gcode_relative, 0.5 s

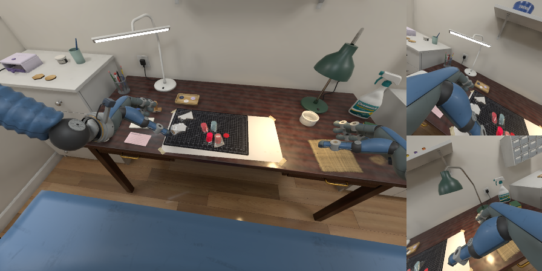R 557 -422 207, 40 70 -59, 86 -51 -1, 147, tips 66 6 200, 39 180 193, 7 177 199, -23 172 193. L 565 274 230, 44 -64 -63, -81 -59 3, 154, tips 26 17 196, 37 -167 199, 7 -168 200, -22 -169 194. Camera 95 11 705, 64 10 -76, 15 -99 0

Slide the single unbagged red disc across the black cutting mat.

T1 G91 G1 X0.0 Y0.0 Z0.0 A0.0 B0.0 C0.0 S45.2
T1 M100 (thumb) -3.9 111.6 -64.4
T1 M100 (index) 5.2 25.1 -22.3
T1 M100 (middle) 0.7 47.1 -27.6
T1 M100 (ring) -6.9 45.4 -29.0
T2 G91 G1 X0.2 Y-0.5 Z0.5
